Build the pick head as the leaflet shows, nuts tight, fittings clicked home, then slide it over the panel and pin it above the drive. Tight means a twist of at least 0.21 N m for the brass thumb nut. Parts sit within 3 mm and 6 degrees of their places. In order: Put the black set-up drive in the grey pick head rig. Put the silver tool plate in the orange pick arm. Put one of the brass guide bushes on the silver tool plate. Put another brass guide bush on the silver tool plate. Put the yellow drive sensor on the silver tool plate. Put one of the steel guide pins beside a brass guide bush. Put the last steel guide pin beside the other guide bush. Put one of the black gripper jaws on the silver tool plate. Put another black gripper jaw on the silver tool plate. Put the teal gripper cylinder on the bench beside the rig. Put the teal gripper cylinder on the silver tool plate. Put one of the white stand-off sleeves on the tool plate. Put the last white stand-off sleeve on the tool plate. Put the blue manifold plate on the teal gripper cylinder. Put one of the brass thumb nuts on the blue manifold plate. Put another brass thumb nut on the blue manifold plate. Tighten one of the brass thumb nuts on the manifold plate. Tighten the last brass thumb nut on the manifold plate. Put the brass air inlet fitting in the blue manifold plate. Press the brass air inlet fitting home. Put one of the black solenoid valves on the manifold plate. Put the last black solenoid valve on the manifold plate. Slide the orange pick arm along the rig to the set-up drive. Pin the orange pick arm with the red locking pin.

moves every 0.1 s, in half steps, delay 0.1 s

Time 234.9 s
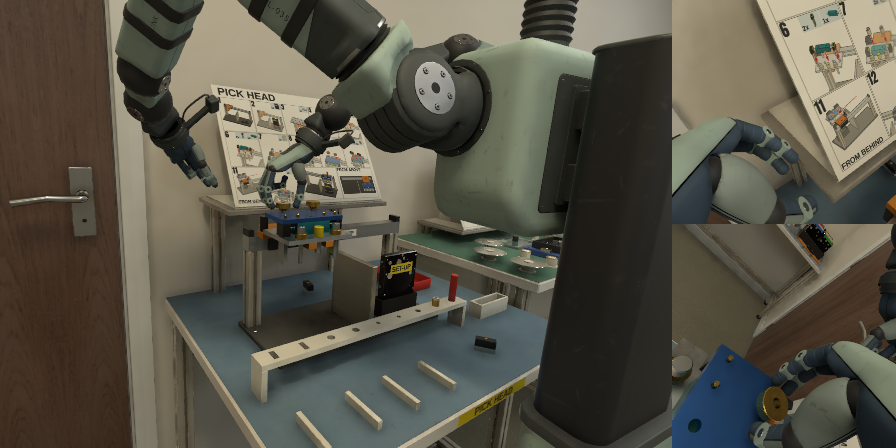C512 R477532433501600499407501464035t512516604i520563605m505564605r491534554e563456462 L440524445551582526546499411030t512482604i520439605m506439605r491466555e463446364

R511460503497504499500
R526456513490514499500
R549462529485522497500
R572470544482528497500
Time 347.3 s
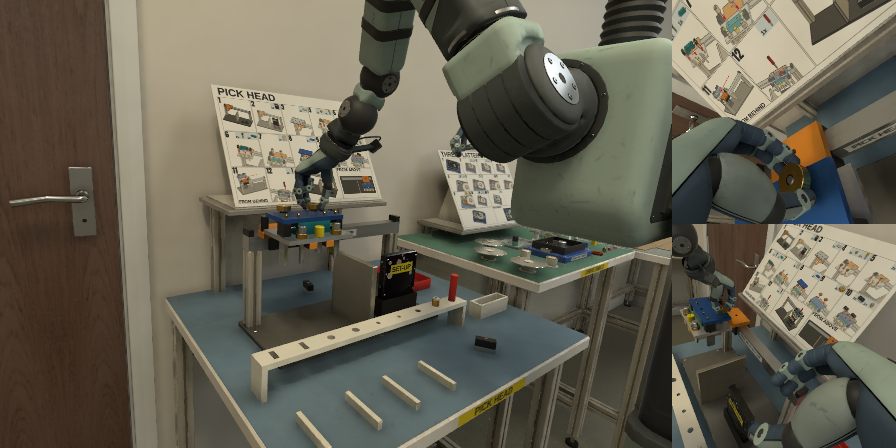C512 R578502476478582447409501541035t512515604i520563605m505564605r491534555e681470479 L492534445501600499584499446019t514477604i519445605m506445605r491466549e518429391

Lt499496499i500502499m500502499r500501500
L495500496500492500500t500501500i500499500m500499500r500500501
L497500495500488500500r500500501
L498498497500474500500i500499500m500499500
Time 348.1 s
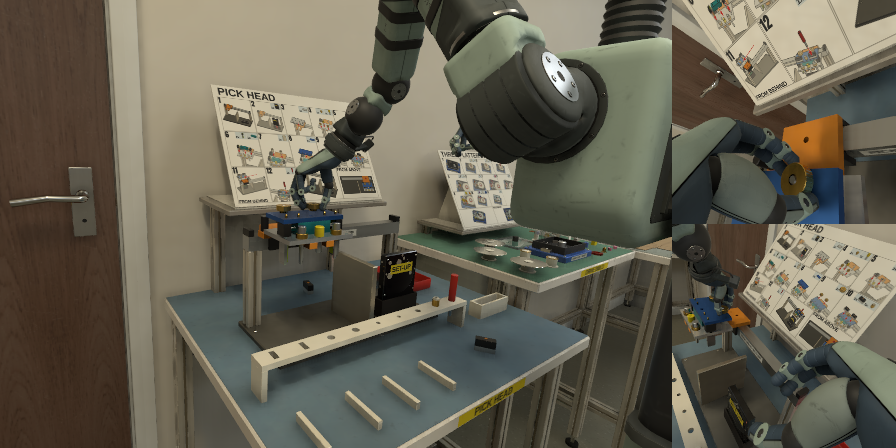C512 R578502476478582447409501541035t512515604i520563605m505564605r491534555e680470479 L491534444501600499600499493028t514482605i520441605m506441605r491466550e527432402

L501500497500396500500t499503500i500496500r500500504
L501500497500396500500r500500504
L501500495500400500500
L501500495499418498500
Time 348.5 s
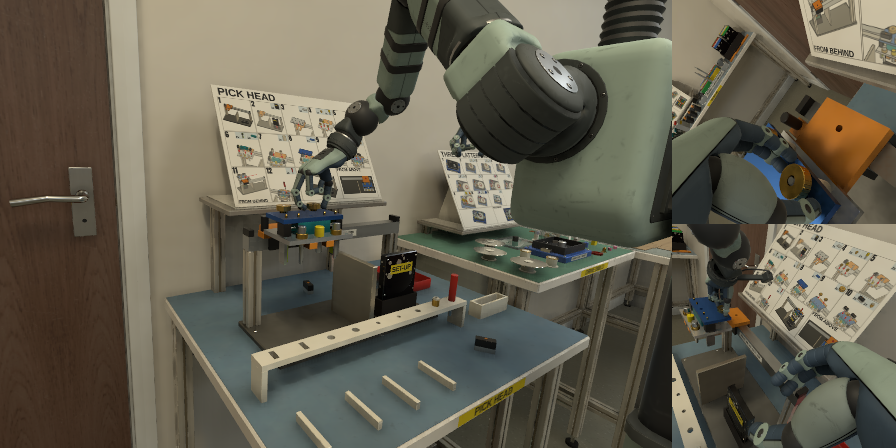C512 R578502476478582447409501541035t512515604i520563605m505564605r491534555e680470479 L491534445501600499584500555035t513485604i520437605m506437605r491466554e529438411

L501500495499438498500
L502500496500458500500
L501500497500472500500
L500500496
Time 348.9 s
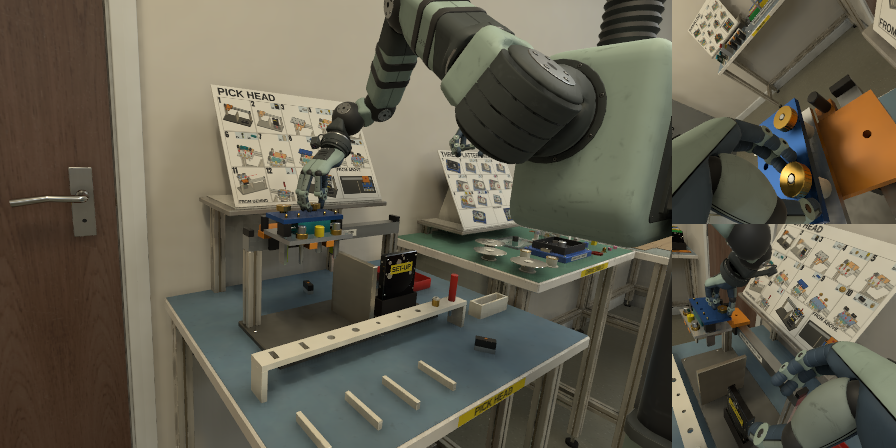C512 R578502476478582447409501541035t512515604i520563605m505564605r491534555e681470479 L491534445501600499552500585035t513485605i520437605m506437605r491466555e529447418

L500500496500496500500
hold
hold
Lt500496500i500503500m500503500
L498498497t500492500i500506500m500507500
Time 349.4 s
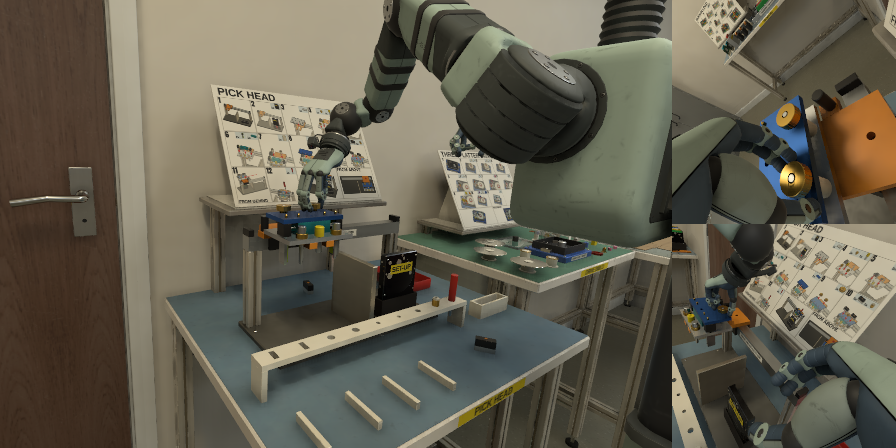C512 R578502476478582447409501541035t512515604i520563605m505564605r491534555e681470479 L491534445501600499551500586035t513485605i520437605m506437605r491466555e528448419

Lt500489500i500509500m500510500
Lt499488500i500511500m500511500
Lt500498499i500501500m499500500
Lt501488496i499502499m499504498r500500499
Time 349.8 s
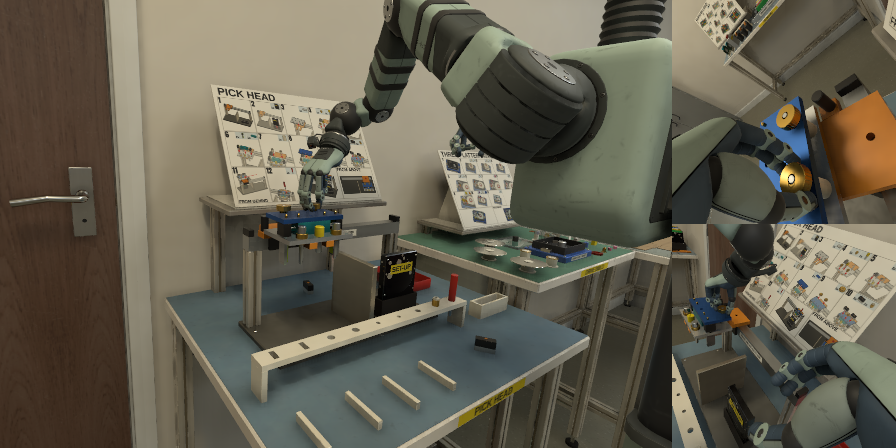C512 R578502476478582447409501541035t512515604i520563605m505564605r491534555e681470479 L491534445501600499551500586021t513479606i520445606m506445606r491466555e528447419

Lt502477491i498506497m499508495r500500497
Lt503472489i498510496m500511494
Lt502474490
Lt502473489i499513496m500514494r500500498
L499498494500506500500r500500498
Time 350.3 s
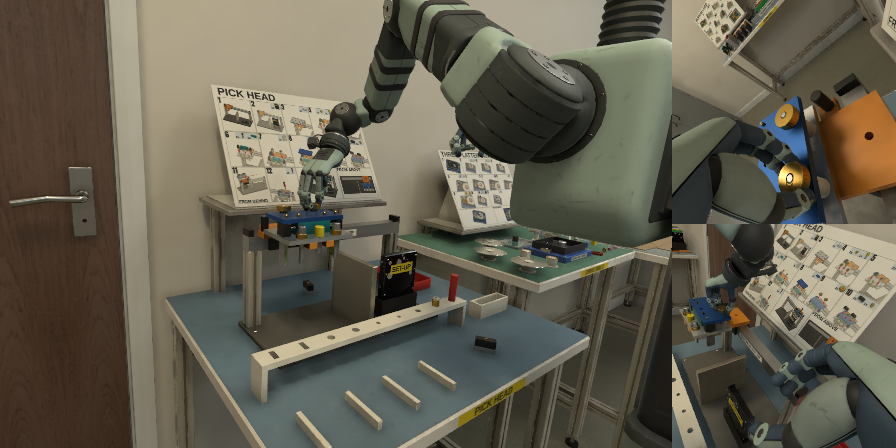C512 R578502476478582447409501541035t512515604i520563605m505564605r491534555e681470479 L491534445501600499551500586019t514476604i519444604m505445604r491466552e528448419

L499498494500518500500r500500498
L500498496500534500500
L500498496500552500500i498511497m499513495r500499498
L497498495502564499500t501476491i498509497m499512496
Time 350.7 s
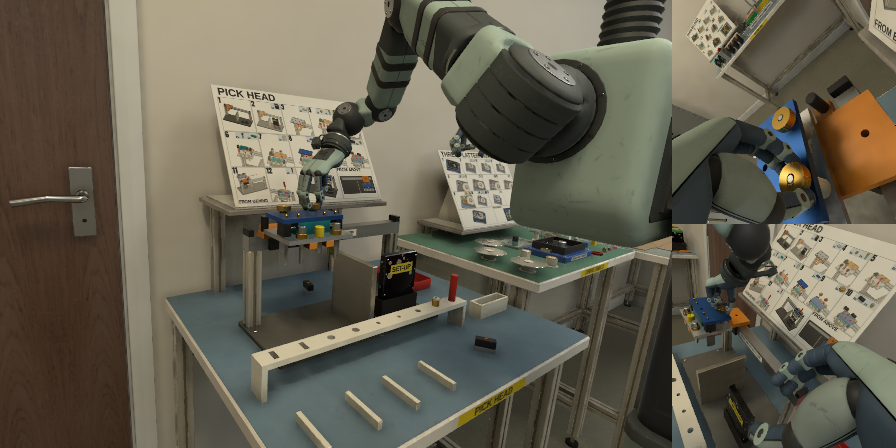C512 R578502476478582447409501541035t512515604i520563605m505564605r491534555e681470479 L491534445501600499561500579019t514477604i520445605m506445605r491466550e529445417

L497498495502568499500t500481494i499507498m499509497r500499498
L497498495501568502500t500478492i499509497m499511496r500499498
L497498495501568502500t501475491i499510497m499512495
L498498497500568500500t501472488i498511496m499513494r500499499
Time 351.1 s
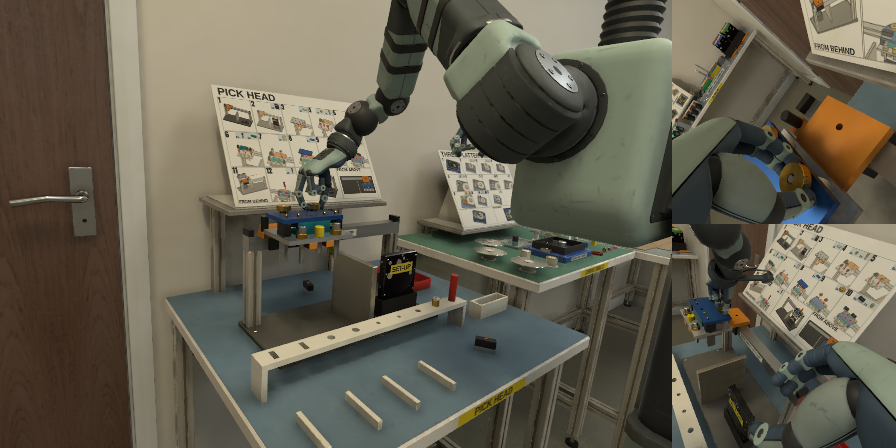C512 R578502476478582447409501541035t512515604i520563605m505564605r491534555e680470479 L491534445501600499593500537019t514477604i520445605m506445605r491464548e529436409

L498498497500570500500t501472489
L495498496502564499500
L495498496502552499500
L497498495500542500500
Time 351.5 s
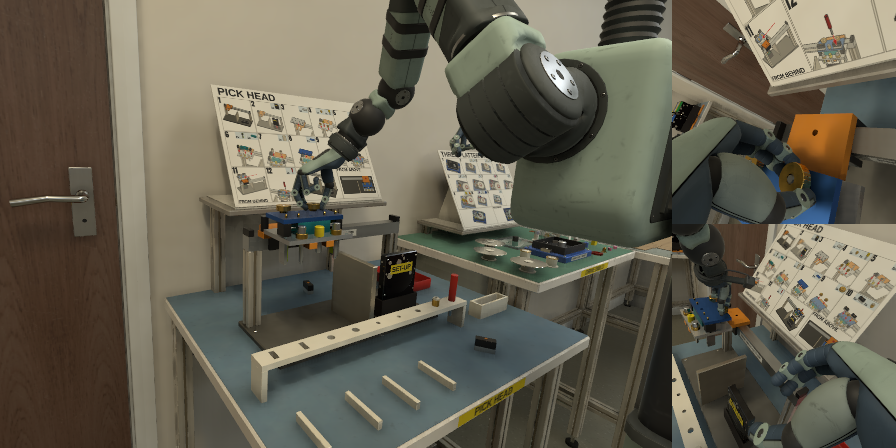C512 R578502476478582447409501541035t512515604i520563605m505564605r491534555e680470479 L491534445501600499600499496019t514477604i520445604m505446605r491464547e528432403

L498498497501538502500
L496498498501538502500
L495498496500538500500
L495498496500536500500
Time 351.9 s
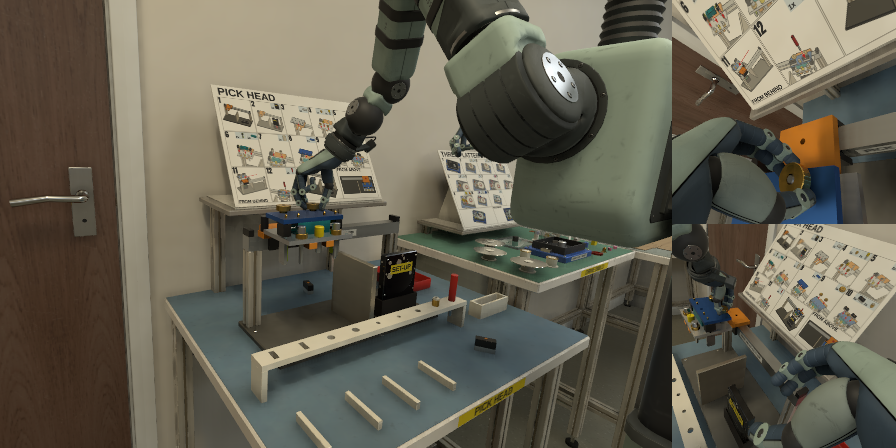C512 R578502476478582447409501541035t512515604i520563605m505564605r491534555e680470479 L492534445501600499595499468019t514477604i520445604m505446605r491464547e524430397

L495498496500536500500
L495498496500536500500
L495498496502536499500
L495498496502538499500e458506460
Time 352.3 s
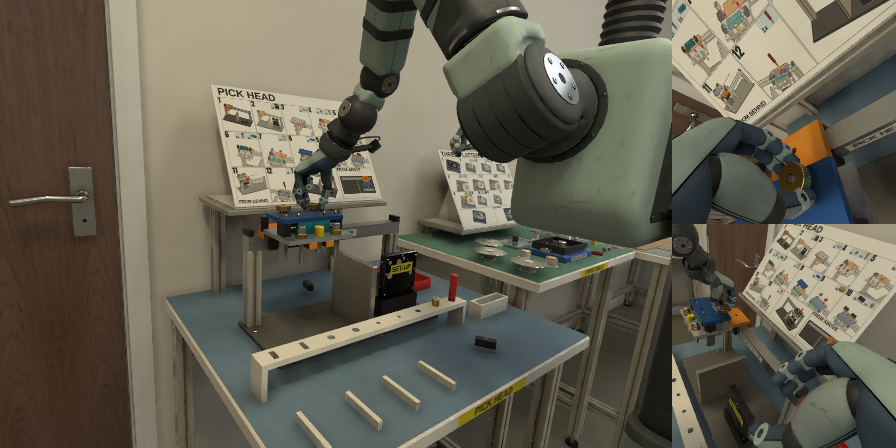C512 R578502476478582447409501541035t512515604i520563605m505564605r491534555e680470479 L492534445501600499583499445019t514477604i520445604m505446605r491464547e519429391

L496498498500538500500
L496498498500536500500t499472489
L496498498501536502500
L496500498503538501500
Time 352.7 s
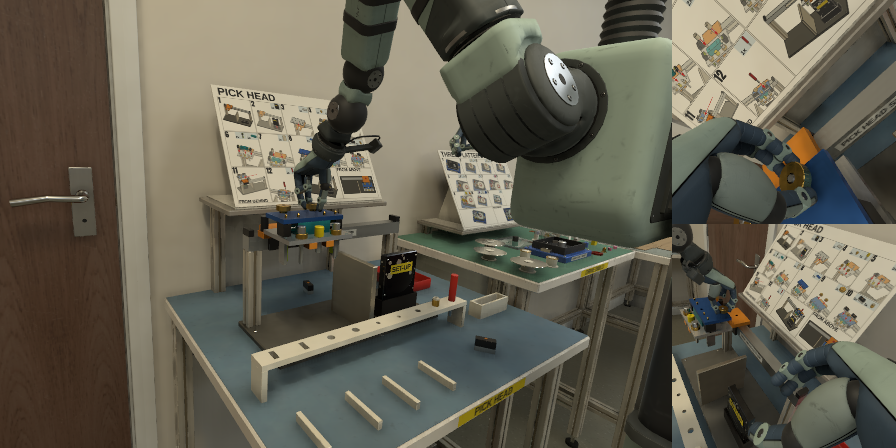C512 R578502476478582447409501541035t512515604i520563605m505564605r491534555e681470479 L492534444501600499564498423019t515477604i519445605m505446605r491464547e510430381

L496500498502538499500t497473489m500512495
L495498496500538500500
L496500498500538500500
L496500498500536500500
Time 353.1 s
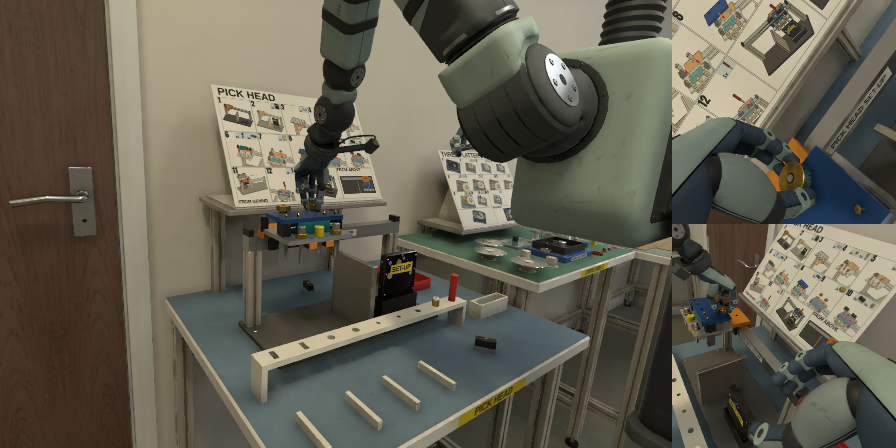C512 R578502476478582447409501541035t512515604i520563605m505564605r491534555e681470479 L492534444501600499541499409019t514477604i520445605m505445605r491464547e504433374

L496500498500536500500
L495500496500538500500
L495500496502538499500
L496500498502536499500
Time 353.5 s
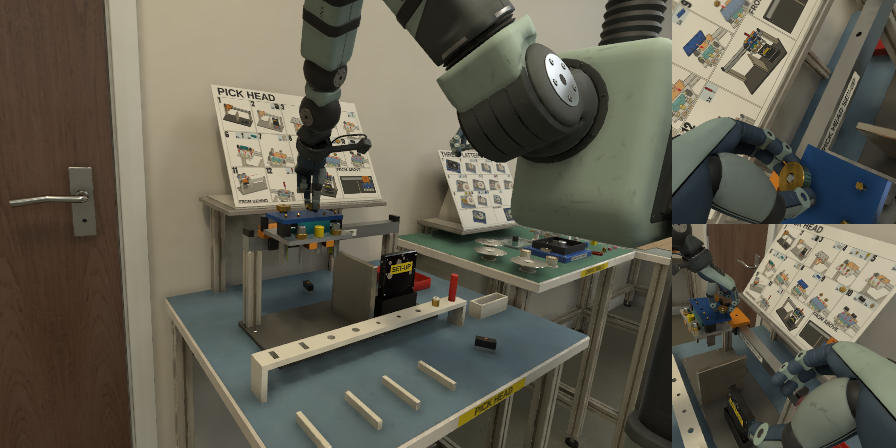C512 R578502476478582447409501541035t512515604i520563605m505564605r491534555e681470479 L491534444501600499520499402019t514477604i520445605m505445605r491464547e500435371

L498500497500536500500
L498500497500532500500
L501500497499524498500t500482494i499510498m500508497e485514495
L502498496500516500500t501481493i499511497m500509496
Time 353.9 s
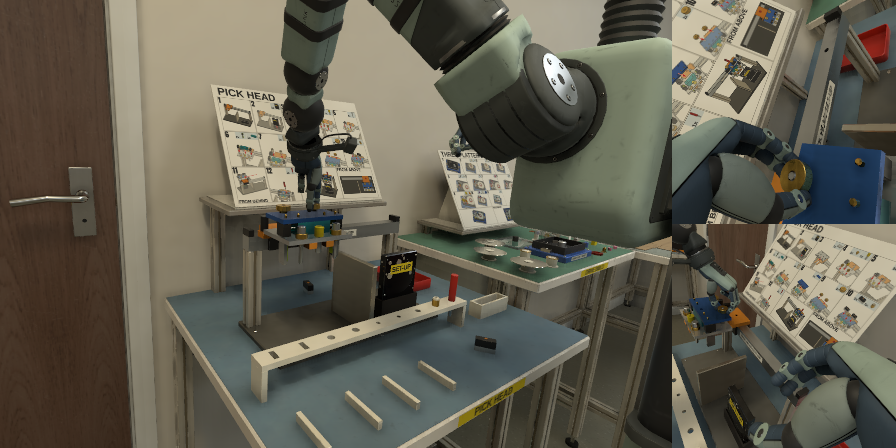C512 R578502476478582447409501541035t512515604i520563605m505564605r491534555e680470479 L491534445501600500493500400017t511475604i520443605m505447605r491464547e496438368

L502498496500512500500t501478492i499513497m499510496
L502500496500512500500t502475490i498515495m499511495
L502500496500512500500
L502500496500512500500m500511495
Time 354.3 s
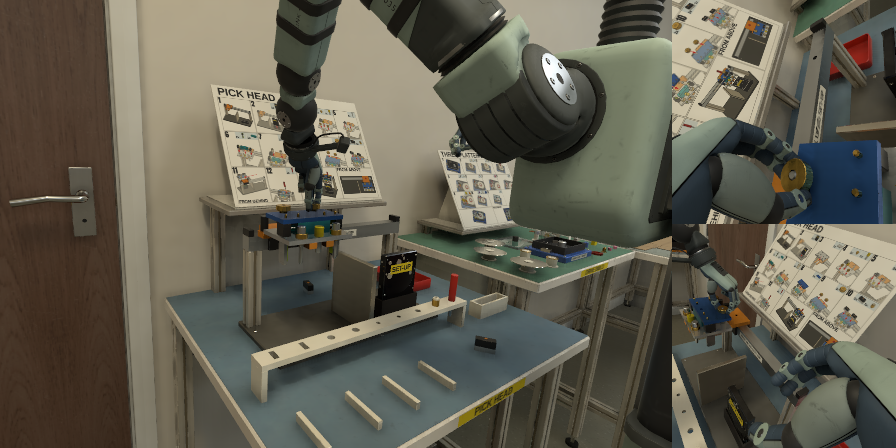C512 R578502476478582447409501541035t512515604i520563605m505564605r491534555e681470479 L491534445501600500484500401017t511475604i520443605m505447604r491464547e495439368

L502500496500514500500
L502500496499514498500
L504500495499514498500
L504500495500512500500
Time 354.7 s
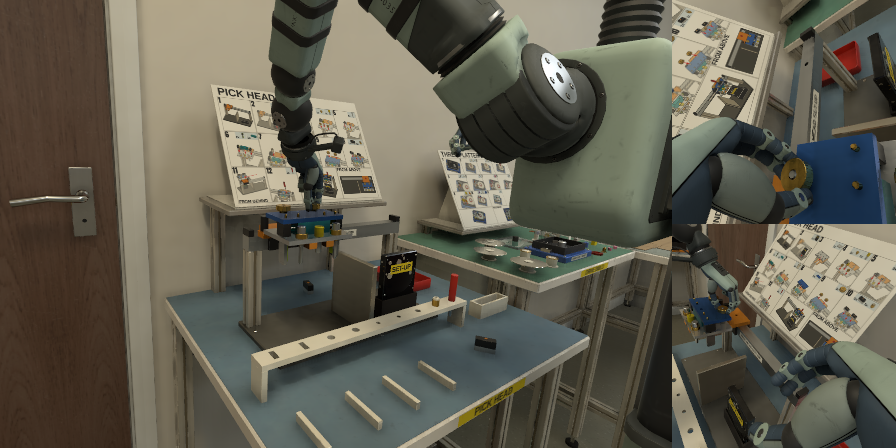C512 R578502476478582447409501541035t512515604i520563605m505564605r491534555e681470479 L491534445501600499475500403017t513475604i519443605m505447604r491464547e495440368

L504500495500512500500
L502498496500498500500
hold
hold
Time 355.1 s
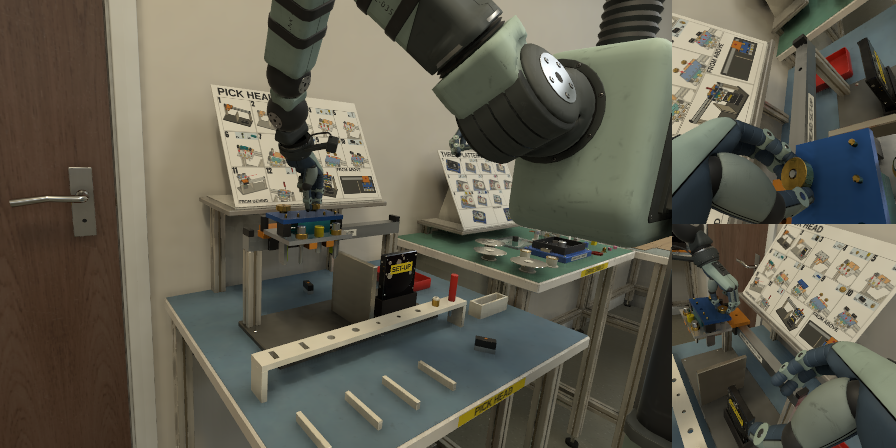C512 R578502476478582447409501541035t512515604i520563605m505564605r491534555e681470479 L490534445501600500472500404017t514475604i519443605m505448604r491464547e494440368

hold
hold
L502498496500512500500
L502498496500520500500
L502498496500524500500
